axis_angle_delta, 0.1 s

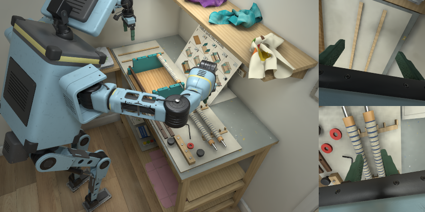R 540 -451 107, 0 0 -100, 94 -34 0, 38. L 624 216 171, 0 0 -100, 29 96 0, 110. Base. Camera -256 -940 992, 50 49 -71, 72 -69 3

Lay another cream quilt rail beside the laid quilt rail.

right position: -0.9 -3.8 -2.6; rotation: -0.71 0.32 -0.63 0.1
left position: 0.0 0.0 0.0
base: 0.0 0.0 0.0
